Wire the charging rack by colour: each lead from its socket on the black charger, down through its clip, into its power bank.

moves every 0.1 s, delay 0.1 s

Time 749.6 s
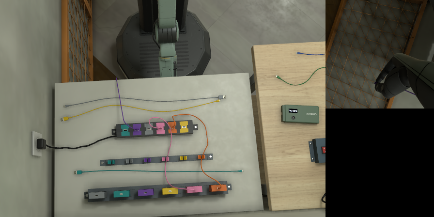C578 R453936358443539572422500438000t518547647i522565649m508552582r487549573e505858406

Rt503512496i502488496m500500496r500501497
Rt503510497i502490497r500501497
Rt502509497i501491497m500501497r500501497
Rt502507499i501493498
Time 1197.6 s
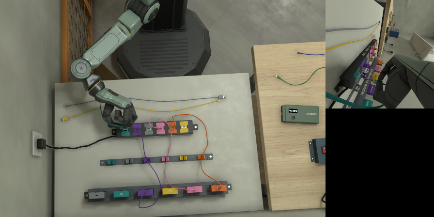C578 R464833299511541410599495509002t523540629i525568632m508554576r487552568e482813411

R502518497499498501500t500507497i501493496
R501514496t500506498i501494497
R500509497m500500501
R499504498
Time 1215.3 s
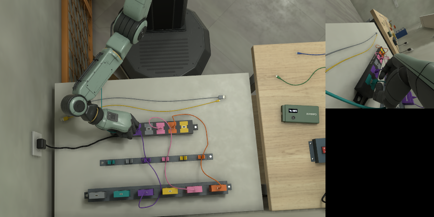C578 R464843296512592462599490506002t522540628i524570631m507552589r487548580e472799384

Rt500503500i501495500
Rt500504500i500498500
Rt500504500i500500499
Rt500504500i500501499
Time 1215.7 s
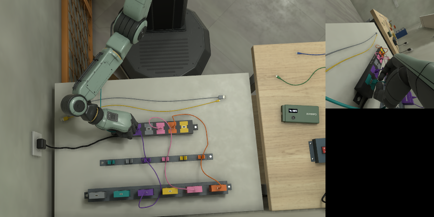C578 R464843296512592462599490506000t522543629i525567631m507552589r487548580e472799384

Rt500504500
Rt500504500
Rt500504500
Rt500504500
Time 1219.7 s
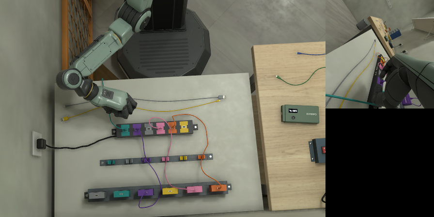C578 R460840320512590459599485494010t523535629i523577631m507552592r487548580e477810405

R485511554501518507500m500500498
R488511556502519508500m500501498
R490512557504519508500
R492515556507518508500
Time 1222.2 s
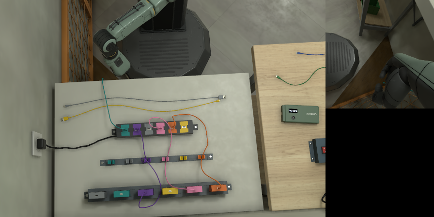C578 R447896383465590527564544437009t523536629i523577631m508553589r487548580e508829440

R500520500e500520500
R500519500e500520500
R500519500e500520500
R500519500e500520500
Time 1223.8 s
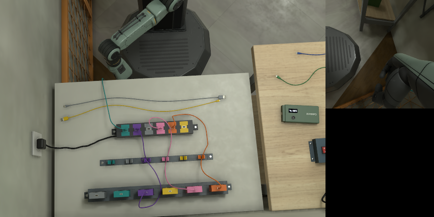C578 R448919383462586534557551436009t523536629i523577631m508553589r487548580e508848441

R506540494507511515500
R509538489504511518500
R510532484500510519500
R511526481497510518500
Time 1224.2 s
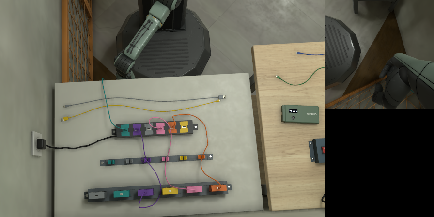C578 R451934378447571547530567432009t523536629i523577631m508553589r487548580e507848442

R511516477493509518500
R511509476491507517500
R510503475490507518500
R507494473489507519500
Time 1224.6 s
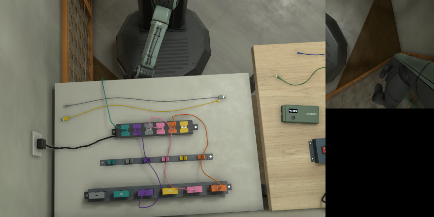C578 R454937368435560546502562422009t523536629i523577631m508553589r487548580e504848441

R505486472488507520500
R502478474486508521500
R500471477484508522500
R499466480482506521500
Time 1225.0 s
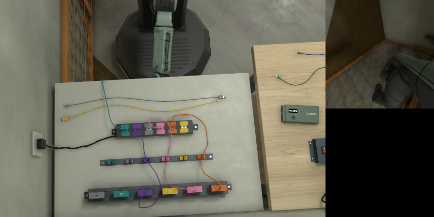C578 R454925356422546543475539412009t523536629i523577631m508553589r487548580e503848436

R499467484481504519500
R501471489480501516500
R504476493481498512500
R504483497486497508500
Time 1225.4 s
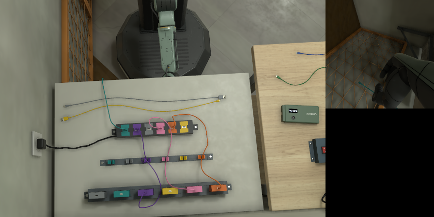C578 R455913351413540530470506405009t523536629i523577631m508553589r487548580e503848439

R502491499491498505500
R500497499
hold
hold
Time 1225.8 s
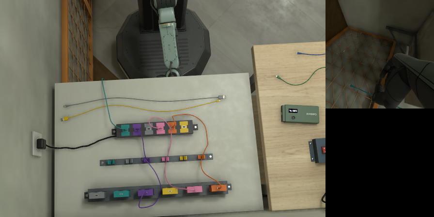C578 R455911350412539527471500404009t523536629i523577631m508553589r487548580e502848441

R499506501502497500500
R498514501505495501500
R496525503509491501500
R495534503513487501500
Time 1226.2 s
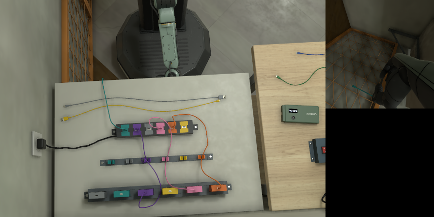C578 R454917350410536523478508403009t523536629i523577631m508553589r487548580e503848441

R492544506516484501500
R490551508518481500500
R490553510519480498500
R491552511519480495500
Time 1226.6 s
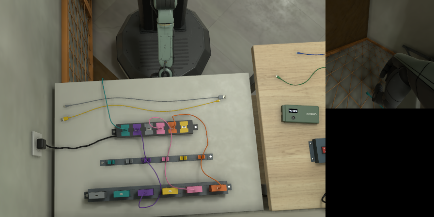C578 R450938353405531507504534406009t523536629i523577631m508553589r487548580e503848439

R493549511518480492500
R494544510515481490500
R494535507511483490500
R493526506507485489500
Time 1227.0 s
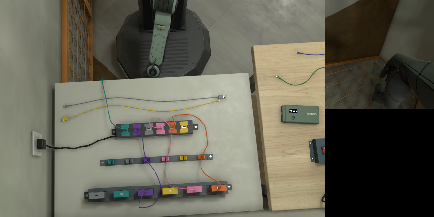C578 R447958356410542489534552422009t523536629i523577631m508553589r487548580e503848435

R492516507502487490500
R492508508498488492500
R494504510496489493500
R495498511493491495500
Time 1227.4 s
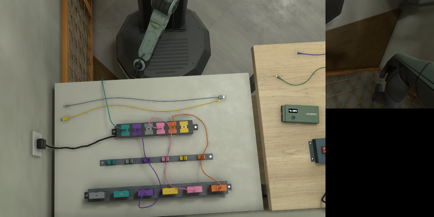C578 R444963360421553470557544430009t523536629i523577631m508553589r487548580e504848436

R496494512492492497500
R498491512491492498500
R499488512489493498500
R501484511487494499500
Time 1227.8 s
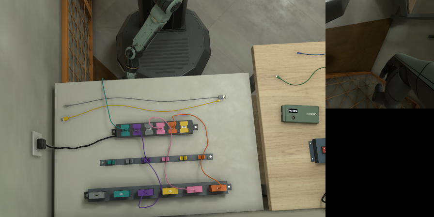C578 R444959364427551455565533432009t523536629i523577631m508553589r487548580e507848438

R502479509484494499500
R501472505482494500500
R498465501479494501500
R495462498478495502500
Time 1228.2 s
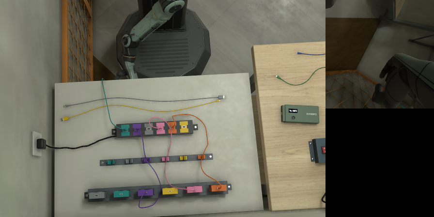C578 R444946366432536436572514432009t523536629i523577631m508553589r487548580e509848438

R492463496480497502500
R492469496484498502500
R493478496489498502500
R496488497494499501500
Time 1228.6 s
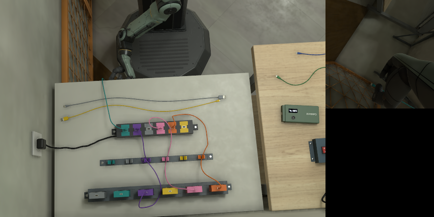C578 R441932364434517427574500433009t523536629i523577631m508553589r487548580e505848436

R498495499
R500499500499500501500
hold
hold
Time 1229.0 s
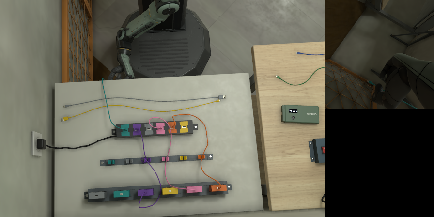C578 R441931364434515427574499433009t523536629i523577631m508553589r487548580e504848436

hold
R497501497t499502500i500497500
R495503493t500502499i501497499r500500499
R492505490t499500500i500499500
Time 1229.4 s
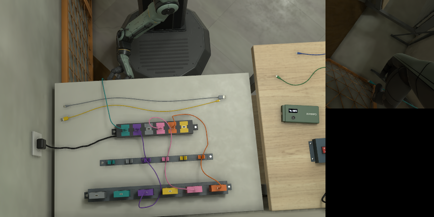C578 R439932362434515427574499433007t522538628i524575630m508553589r487548580e502848436

R490506488500500501500t500501499i500498499
R489505488t501506497i501493497m500500497r500501498
R491503489t500501500i500499500m500500501r500500501
R494501492t501503499i501496499m500500499r500500499
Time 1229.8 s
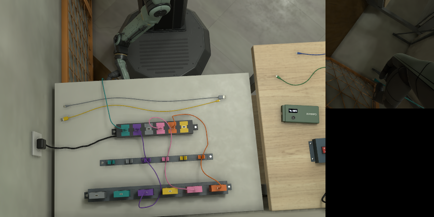C578 R435933357433514427574500433002t522540627i524571629m508553588r487548579e493848433

R497501496t499498502i499504502m500500502r500500501
Rt500498501
R499500500i499503501r500500501
hold
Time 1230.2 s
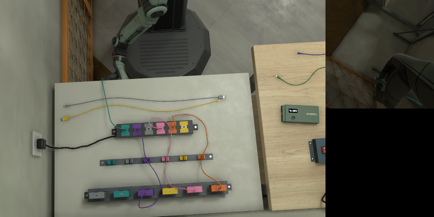C578 R434934356434514427574500433005t522539628i524574630m508553589r487549579e491847432

hold
R501500500t500502500i500498500
Rt500506500i501495500
R501499499
Ri501495500
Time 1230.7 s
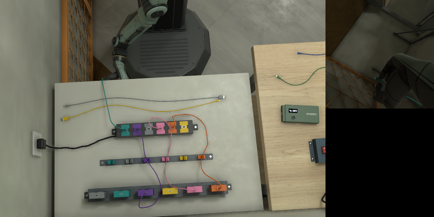C578 R434933356434514427574500433001t522542628i524571631m508553590r487548580e492847432

R500500500t500502500i500495500
Rt500502500i500495500
Rt500503500i500495500
Rt500499500i500499500
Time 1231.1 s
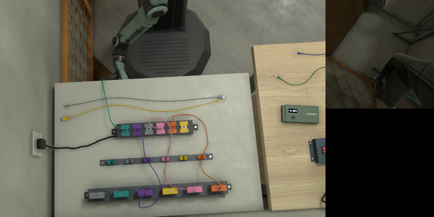C578 R434933356434514427574500433000t522545629i525566631m508553589r487548580e492847432

Rt500503499i501496498m500500499r500500499
Rt501507497i502493496m500500496r500500496
Rt501510496i502491495
Rm500500496r500500496
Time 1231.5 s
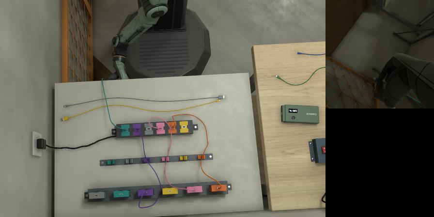C578 R434933356434514427574500433000t523546628i526564631m508553586r487548576e492847432

Rt501508496i501491495m500500496r500500497
Rr500500497
Rm500500496r500501497
Rm500500496r500501497
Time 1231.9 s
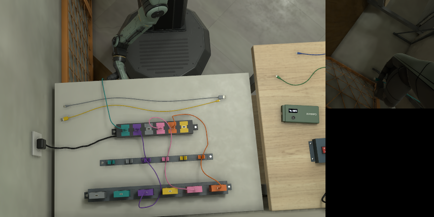C578 R434933356434514427574500433000t522547628i525564631m508553582r487549573e492847432

R501500499
R503499496499501500500m500500497r500501497
R505498491499503499500m500501497r500501497
R508497485498505498500
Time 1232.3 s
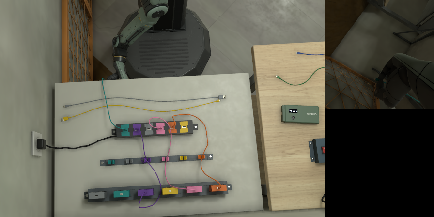C578 R435933355433514427573499432000t522547628i525564631m508553578r487550570e493848432

R511496480497507497500m500501498r500501498
R512496481498508496500
R512497482499509495500
R509498483501511494500
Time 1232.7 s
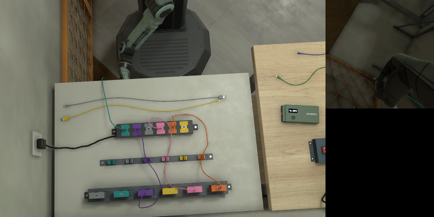C578 R439932347426516435565493424000t522547628i525564631m508554576r487551567e500848434

R505499484503512493500
R503499485505511492500
R501498486508511490500
R499497486510511489500
